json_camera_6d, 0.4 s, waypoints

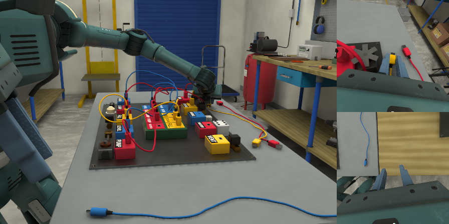R -135 48 316, 40 84 38, 32 26 -91, 36. L 171 -48 1295, 18 34 92, 97 7 -22, 18. Base. Camera 336, 0 -96 -27
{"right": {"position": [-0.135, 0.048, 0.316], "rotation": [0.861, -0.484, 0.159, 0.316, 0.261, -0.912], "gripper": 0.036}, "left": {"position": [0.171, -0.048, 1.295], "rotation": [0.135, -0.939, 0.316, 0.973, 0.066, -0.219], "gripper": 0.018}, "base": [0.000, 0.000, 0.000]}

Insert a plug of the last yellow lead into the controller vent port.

{"right": {"position": [-0.133, 0.047, 0.317], "rotation": [0.862, -0.481, 0.161, 0.316, 0.260, -0.912], "gripper": 0.036}, "left": {"position": [0.171, -0.058, 1.292], "rotation": [0.189, -0.915, 0.355, 0.955, 0.088, -0.283], "gripper": 0.000}, "base": [0.000, 0.000, 0.000]}
